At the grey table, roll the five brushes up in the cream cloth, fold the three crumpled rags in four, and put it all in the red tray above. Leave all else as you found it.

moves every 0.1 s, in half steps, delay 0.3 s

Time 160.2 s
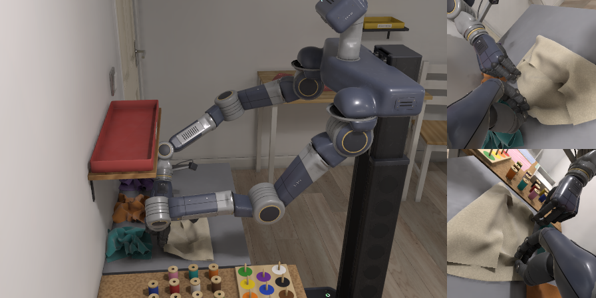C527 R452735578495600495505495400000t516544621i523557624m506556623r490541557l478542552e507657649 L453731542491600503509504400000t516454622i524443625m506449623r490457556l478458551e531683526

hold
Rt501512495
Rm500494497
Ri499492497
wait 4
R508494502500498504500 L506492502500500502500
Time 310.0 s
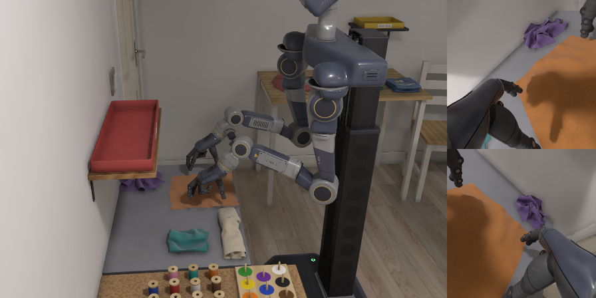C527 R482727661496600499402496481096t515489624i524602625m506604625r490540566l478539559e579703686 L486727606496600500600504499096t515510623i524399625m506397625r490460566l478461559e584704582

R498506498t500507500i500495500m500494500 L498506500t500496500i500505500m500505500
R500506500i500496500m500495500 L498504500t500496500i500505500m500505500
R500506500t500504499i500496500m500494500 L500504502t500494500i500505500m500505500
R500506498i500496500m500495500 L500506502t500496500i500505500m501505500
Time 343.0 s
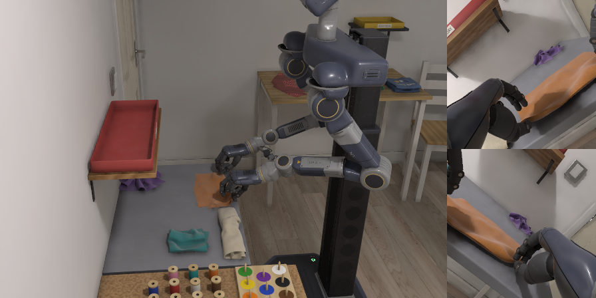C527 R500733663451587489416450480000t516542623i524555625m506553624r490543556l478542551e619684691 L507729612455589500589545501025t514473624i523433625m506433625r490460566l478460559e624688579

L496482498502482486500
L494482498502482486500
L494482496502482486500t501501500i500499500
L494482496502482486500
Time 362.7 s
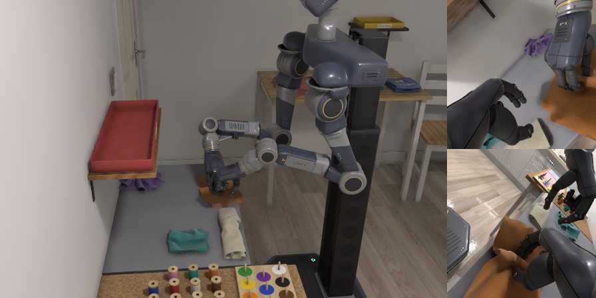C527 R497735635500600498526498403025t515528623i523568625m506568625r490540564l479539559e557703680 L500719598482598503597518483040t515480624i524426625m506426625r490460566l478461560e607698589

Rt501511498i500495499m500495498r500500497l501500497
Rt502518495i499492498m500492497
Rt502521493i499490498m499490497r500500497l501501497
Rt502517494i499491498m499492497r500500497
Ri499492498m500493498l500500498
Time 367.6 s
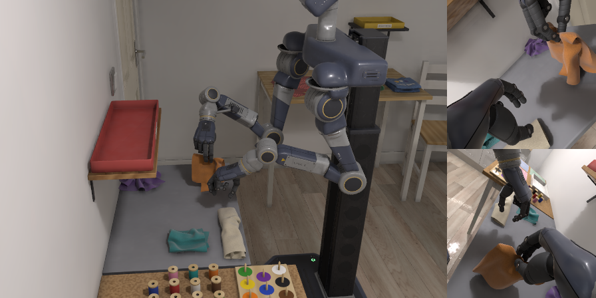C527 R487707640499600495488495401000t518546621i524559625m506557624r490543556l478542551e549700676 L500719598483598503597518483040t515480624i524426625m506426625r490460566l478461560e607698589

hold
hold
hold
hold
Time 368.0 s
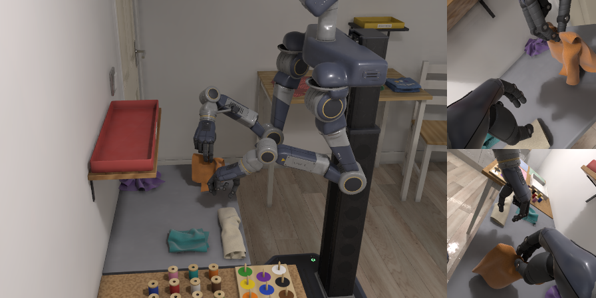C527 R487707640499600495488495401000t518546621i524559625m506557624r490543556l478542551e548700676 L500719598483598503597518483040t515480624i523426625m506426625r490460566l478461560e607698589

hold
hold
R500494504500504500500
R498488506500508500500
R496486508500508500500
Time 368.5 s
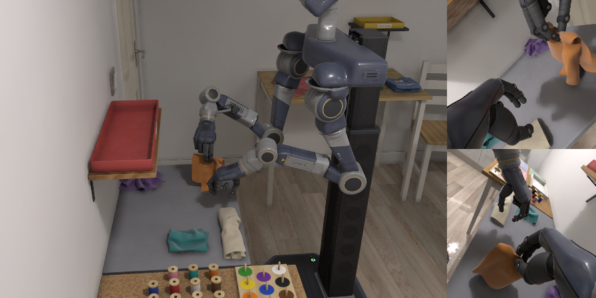C527 R487707640499600495488495401000t518546621i524559625m506557624r490543556l478542551e548700676 L500719598483598503597518483040t515480624i524426625m506426625r490460566l478461560e607698589

R496486508500508500500
R496486508500512500500
R496486510500514500500e502498492
R494490512500518502500
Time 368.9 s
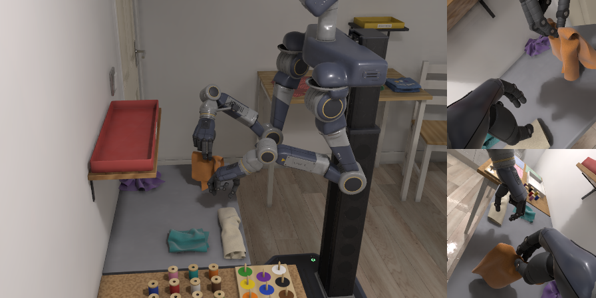C527 R486705641499600495483495402000t518546621i524559625m506557624r490543556l478542551e548700676 L500719598483598503597518483040t515480624i524426625m506426625r490460566l478461560e607698589

R494494514500520502500
R496496516500524500500
R494496516498526500500
R494498516500526500500
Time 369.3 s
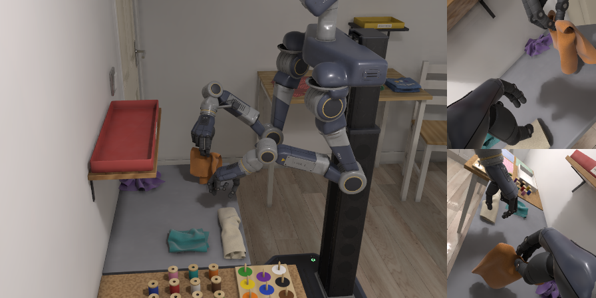C527 R485702644498600495469495405000t518546621i524559625m506557624r490543556l478542551e549700675 L500719598482598503597518483040t515480624i523426625m506426625r490460566l478461560e607698589

R494496516500526500500
R494496516500526502500
R496498516500526502500
R496498518500528500500
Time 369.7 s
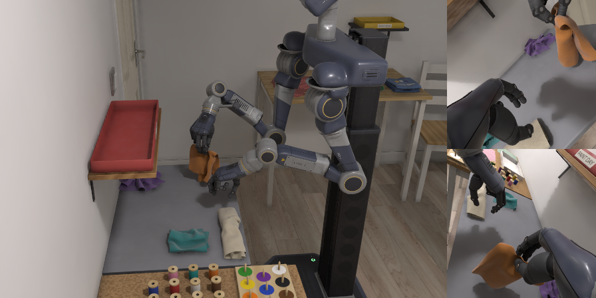C527 R483702647497600495453495412000t518546621i524559625m506557624r490543556l478542551e551701676 L500719598483598503597518483040t515480624i524426625m506426625r490460566l478461560e607698589

R494496518500528500500
R494496516500526502500
R494498516500526502500
R494498516500526500500
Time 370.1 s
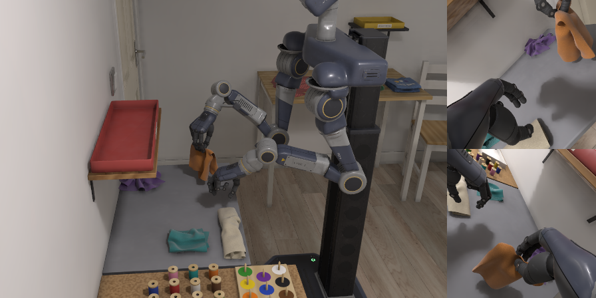C527 R481701651496600496434494425000t517546621i524559625m506557624r490543556l478542551e555702678 L500719598483598503597518483040t515480624i524426625m506426625r490460566l478461560e607698589

R494496516498526500500
R496498516500526502500
R496498514500526502500
R498496508500516500500
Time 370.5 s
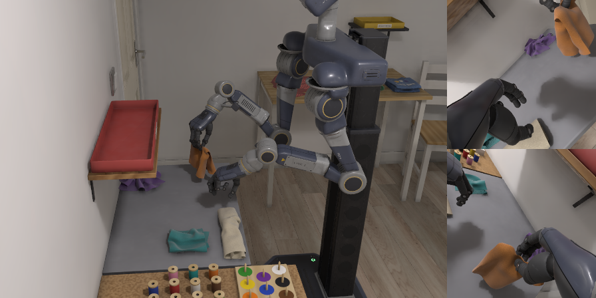C527 R479701654495600496420493440000t517546621i524559625m506557624r490543556l478542551e557703679 L500719598483598503597518483040t515480624i524426625m506426625r490460566l478461560e607698589

hold
hold
hold
hold
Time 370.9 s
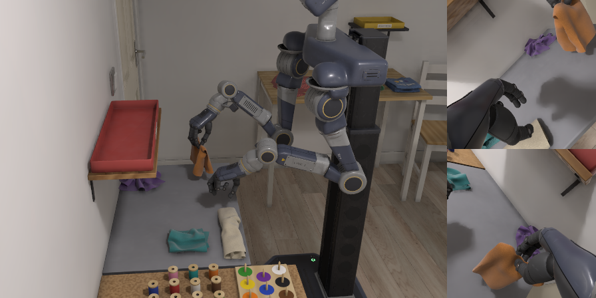C527 R479700656494600497414493450000t517546621i524559625m506557624r490543556l478542551e559703680 L500719598483598503597518483040t515480624i523426625m506426625r490460566l478461560e607698589

hold
hold
hold
hold
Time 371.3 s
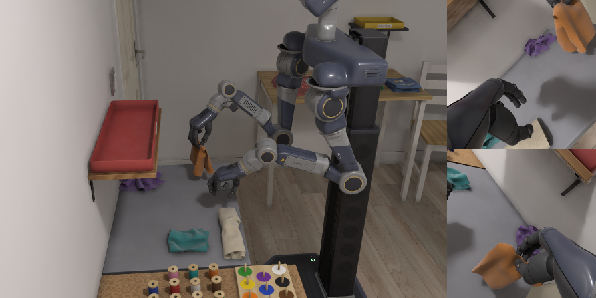C527 R478700656494600497414493450000t517546621i524559625m506557624r490543556l478542551e559703680 L500719598483598503597518483040t515480624i524426625m506426625r490460566l478461560e607698589

R500500502
R492500510500508500500
R484502518500514500500
R480502520500516500500
R480502522500518500500m499490496
R482502522500518502500
R482502520500516502500
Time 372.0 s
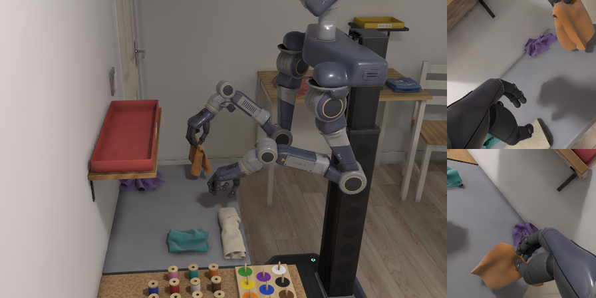C527 R475701659494600497410493457000t517546621i524559625m506557624r490543556l478542551e557703679 L500719598483598503597518483040t515480624i524426625m506426625r490460566l478461560e607698589

R486504520500516500500i498489496
R490506518500516502500
R498510516500514504500
R508516512500512504500
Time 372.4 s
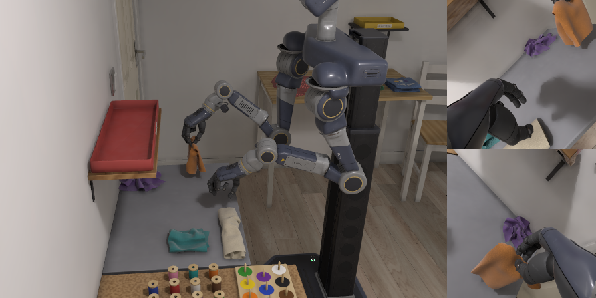C527 R471702663493600498406493468000t517545621i524559625m505557624r490543556l478542551e557702679 L500719598483598503597518483040t515480624i524426625m506426625r490460566l478461560e607698589

R516518512500510504500t501515493
R520520510498508504500
R522522508498508504500
R522522506500508506500
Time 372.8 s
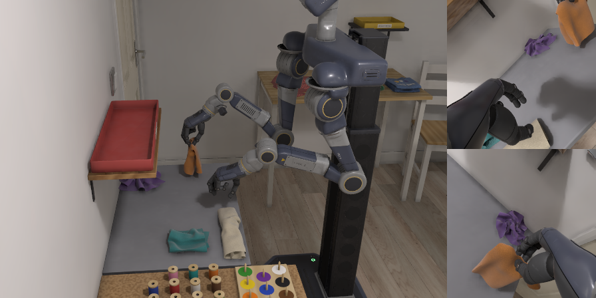C527 R472705667491600498403490478000t517545621i524559625m505557624r490543556l478542551e562703682 L500719598483598503597518483040t515480624i524426625m506426625r490460566l478461560e607698589

R522520504500506506500
R524518504498502506500
R524518504498500506500
R526518502498500506500
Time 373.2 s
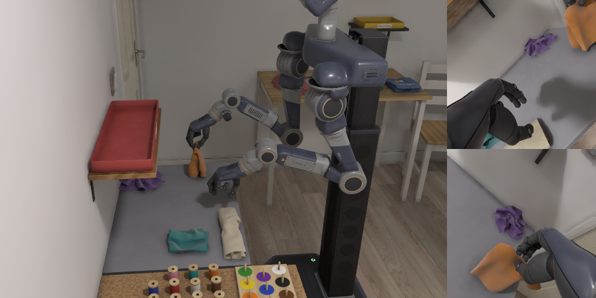C527 R476710669487599498402487484000t517545621i524559625m505557624r490543556l478542551e572704688 L500719598483598503597518483040t515480624i524426625m506426625r490460566l478461560e607698589

R526518502500500508500
R526518502500500508500
R526518502498500506500
R526518502498500506500
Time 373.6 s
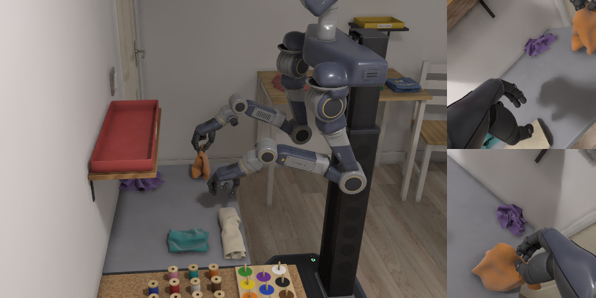C527 R481714669482598497403482484000t517545621i524559625m505557625r490543556l478542551e582702696 L500719598483598503597518483040t515480624i524426625m506426625r490460566l478461560e607698589

R526518502498500508500e542480542
R526518502498500510500
R528518502500500510500
R528520502500500508500
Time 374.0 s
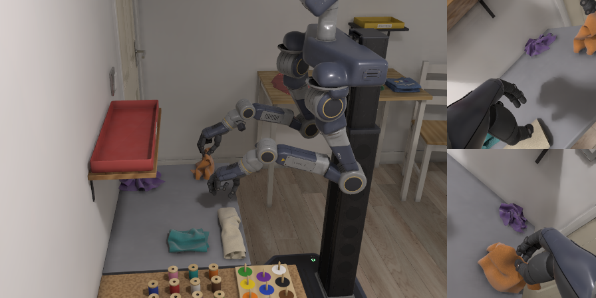C527 R485718670477597496404477484000t517545621i524559625m505557625r490543556l478542551e590699702 L500719598483598503597518483040t515480624i524426625m506426625r490460566l478461560e607698589

R528520502498500508500
R528520502498500510500
R528518502500500510500
R528518502500500508500
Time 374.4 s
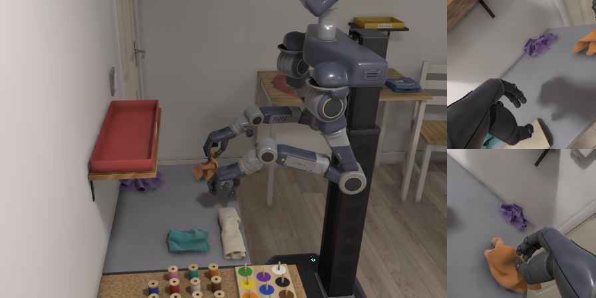C527 R491722670471596495406471485000t517545621i524559625m505557625r490543556l478542551e599694710 L500719598483598503597518483040t515480624i524426625m506426625r490460566l478461560e607698589

R526516502498500508500
R524516502498500508500
R524516502498500506500
R524514502498500506500
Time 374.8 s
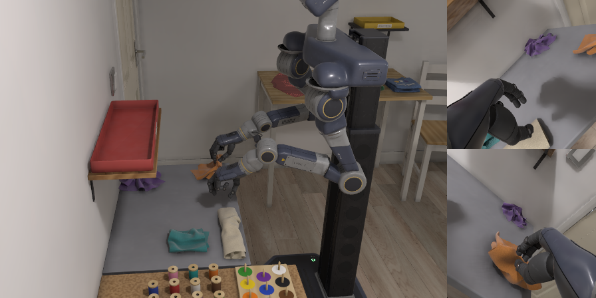C527 R497726671464593494408463485000t517545621i524559625m505557625r490543556l478542551e610687711 L500719598483598503597518483040t515480624i524426625m506426625r490460566l478461560e607698589

R522512502500500508500
R522514502500500506500
R524514502498500506500
R522512502498500506500
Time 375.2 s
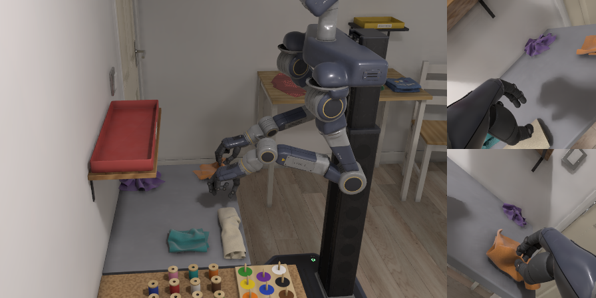C527 R502729671459591494410458485000t517545621i524559625m505557625r490543556l478542551e618682707 L500719598483598503597518483040t515480624i524426625m506426625r490460566l478461560e607698589

R520510500500500506500
R520508500500500506500
R520508502498500504500
R518508502498500504500
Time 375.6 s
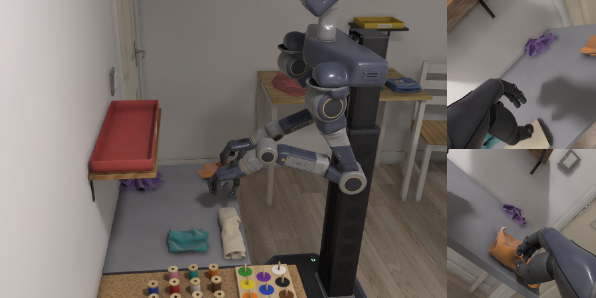C527 R506732672455589493412454486000t517545621i524559625m505557625r490543556l478542551e623679701 L500719598482598503597518483040t515480624i523426625m506426625r490460566l478461560e607698589

R518506502500500504500
R516506502500500504500
R510504500
hold
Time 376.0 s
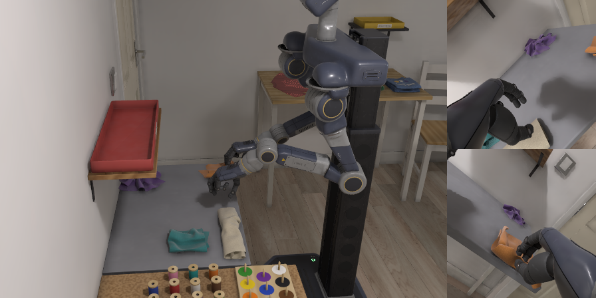C527 R510734672452587492414451486000t517545621i524559625m505557625r490543556l478542551e627675694 L500719598482598503597518483040t515480624i524426625m506426625r490460566l478461560e607698589

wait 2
Lt504499500i501496501m500499501
Lt528486498i502480500m500487503r500500505l501501501
Lt548464486i502458492m500462501r498493531l500500514
Lt547445469i502442475m499444491r494453553l493478540
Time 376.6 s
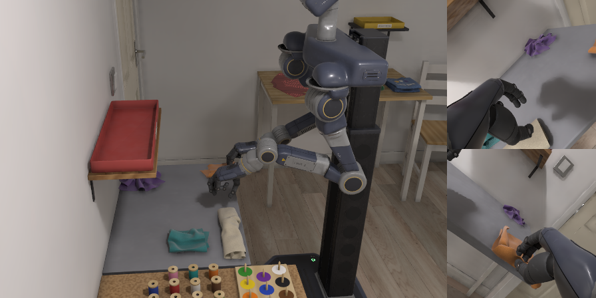C527 R511734672451587492414450486000t517545621i524559625m505557625r490543556l478542551e629673690 L500719598482598503597518483040t515480624i524425625m506426625r490460566l478461560e607698589

Lt520437457i501456475m498443479r491409533l482436536
Lt494450463m498466482r490407499l481423510
Lt485470477i500491491m499486489r500443478l487442485
Lt493490492i499499500m500498498l496477485
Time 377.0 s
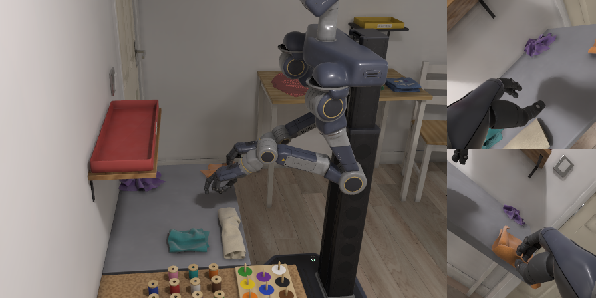C527 R511734672451587492414450486000t517545621i524559625m505557625r490543556l478542551e629673690 L500719598483598503597518483048t564448612i526382617m506387627r488451602l479459580e607698589

Lt497505505i493521518m499522513r503501500l499495496
Lt494521513i490555530m499569514r503547518l502516511
Lt483535513i493580522m501595480r506589498l511559512
Lt471543502i498569507m503573453r507589459l517577481
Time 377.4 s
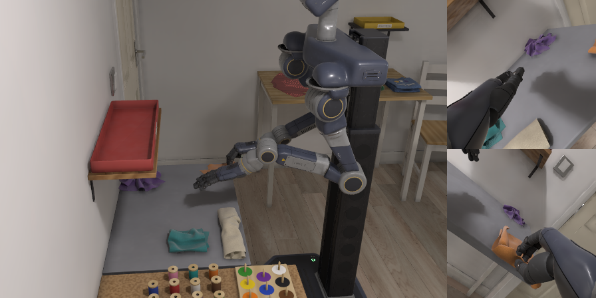C527 R511734672451587492414450486000t517545621i524559625m505557625r490543556l478542551e629673690 L500719598482598503597518483026t560398574i526359600m505355609r483360603l459381588e607698589

Lt472537494i501539497m502531456r504548445l514557459
Lt481524495i500514497l510520465
Lt491510498i500506498m500501494r500500490
Lt496502498r500500498l501500495
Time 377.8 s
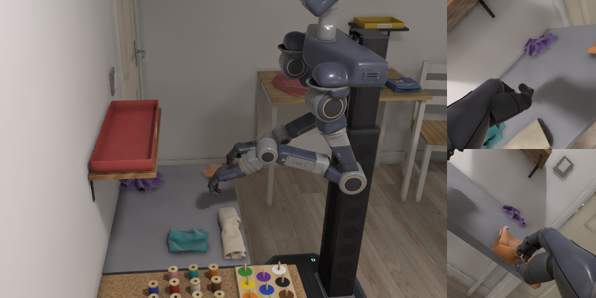C527 R511734672451587492414450486000t517545621i524559625m505557625r490543556l478542551e629673690 L500719598483598503597518483000t542431588i517436628m505451596r488449601l468442598e607698589

L494500518500506498500t499501498r500500499
L482498550500518498500t499501498
L472496572500526498500i500499500
L470496580500528498500t499499498
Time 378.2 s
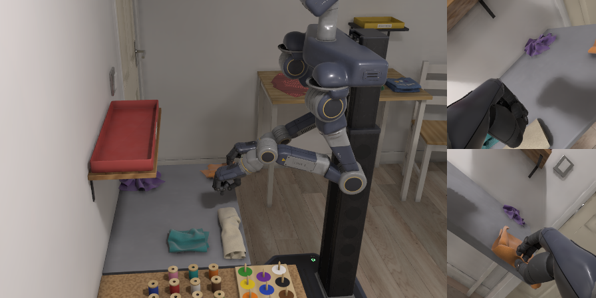C527 R511734672451587492414450486000t517545621i524559625m505557625r490543556l478542551e629673690 L500719598482598503597518483000t523455583i517452625m506457575r490460567l478462562e607698589

L472496582498528498500t499499499i500498501
L472496580498528498500t499499499i500498501
L472496578500528498500
L474500576502528498500
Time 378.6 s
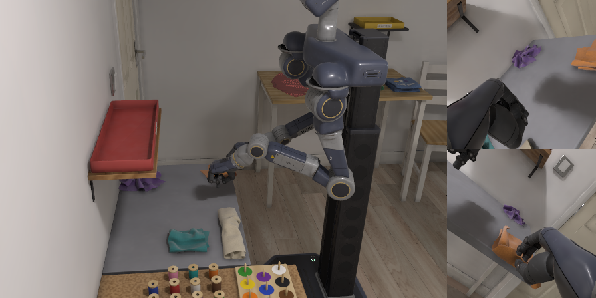C527 R511734672451587492414450486000t517545621i524559625m505557625r490543556l478542551e629673690 L495719612485599505593516467000t523457581i518454624m506457575r490460566l478462560e596702585

L478504574500526500500
L482508570500524500500
L486512568502522500500
L488514566502520500500
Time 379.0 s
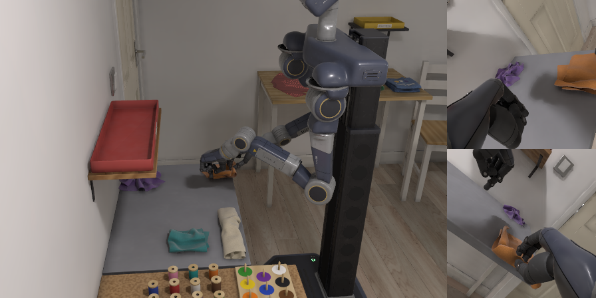C527 R511734672451587492414450486000t517545621i524559625m505557625r490543556l478542551e629673690 L488719631488599507583514446000t522456580i518452625m506457575r490460566l478462560e576704581

L490516564500520502500
L490516564500520502500
L490516564502520500500
L488516564502520500500
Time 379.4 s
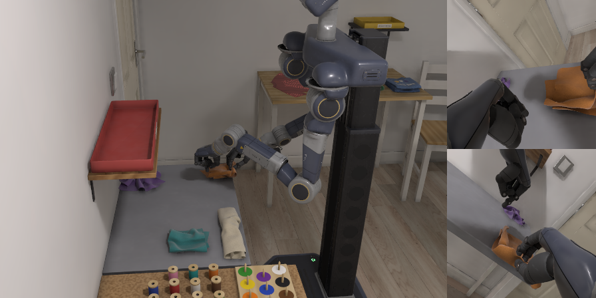C527 R511734672451587492414450486000t517545621i524559625m505557625r490543556l478542551e629673690 L484722647490599509573513432000t522456580i518452625m506457575r490460566l478462560e564703582

L488516564502520500500e448482508
L490516564502520502500
L492512548500514502500
L498504522
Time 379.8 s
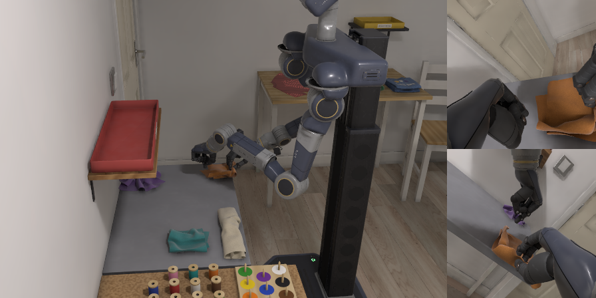C527 R511734672451587492414450486000t517545621i524559625m505557625r490543556l478542551e629673690 L482725659492599510563513423000t522456580i518452625m506457575r490460566l478462560e556701583

L502498504502502500500
hold
hold
L502512500
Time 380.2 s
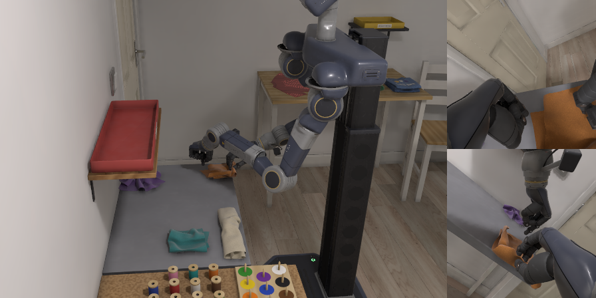C527 R511734672451587492414450486000t517545621i524559625m505557625r490543556l478542551e629673690 L480728669492599511554513417000t522456580i518452625m506457575r490460566l478462560e548697586

L502524502
L502530504
L500526504
L502518502
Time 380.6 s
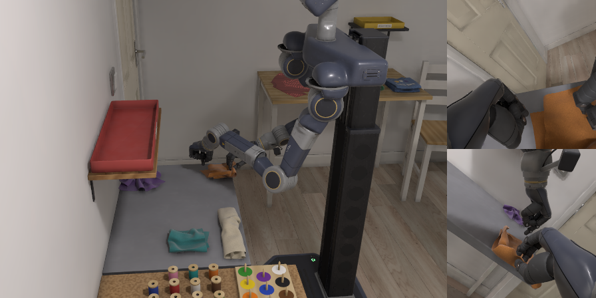C527 R511734672451587492414450486000t517545621i524559625m505557625r490543556l478542551e629673690 L480730669493599512554514417000t522456580i518452625m506457575r490460566l478462560e548698586

L502510500
L502508500
L502506500
L504504504
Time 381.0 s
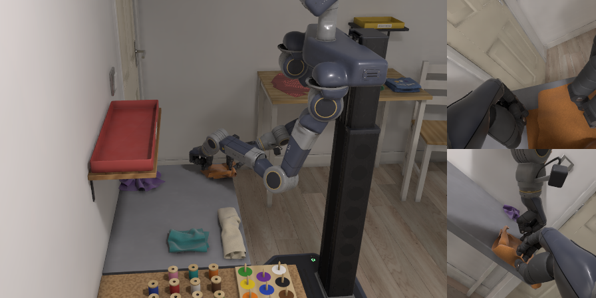C527 R511734672451587492414450486000t517545621i524559625m505557625r490543556l478542551e629673690 L480735670493599512554514417000t522456580i518452625m506457575r490460566l478462560e549698586

L504504508i499499500
L506504512
L506504514
L506502512
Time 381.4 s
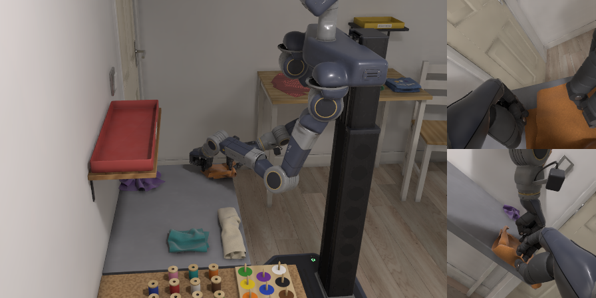C527 R511734672451587492414450486000t517545621i524559625m505557625r490543556l478542551e629673690 L480735671492599512554514417000t522456580i518453624m506457575r490460566l478462560e549698586

L504502510i499496501
L504504512
L506504512
L506502512
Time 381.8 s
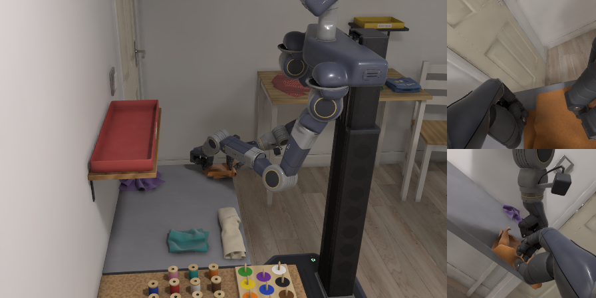C527 R511734672451587492414450486000t517545621i524559625m505557625r490543556l478542551e629673690 L480735673492599512554514417000t522456580i518454624m506457575r490460566l478462560e548697587

L506502512
L506504512
L506504512
L508504510i500499500
